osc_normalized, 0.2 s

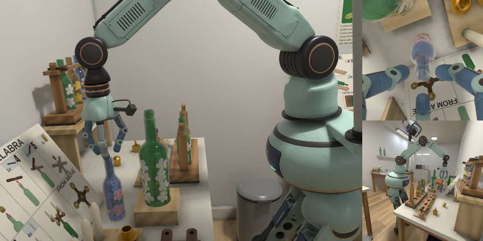R 541 169 208, 0 0 -100, 76 65 0, 37, tips 0 -26 147, 23 13 147, -23 14 147. Base. Camera 299 873 507, 6 -95 -31, -100 -4 -6

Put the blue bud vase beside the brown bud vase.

[0.000, 0.002, -0.051, 0.000, 0.000, 0.000, 0.49, 0.000, 0.000, 0.000, 0.000, 0.000, 0.000, 0.000, 0.000, 0.000, 0.000, 0.000, 0.000]
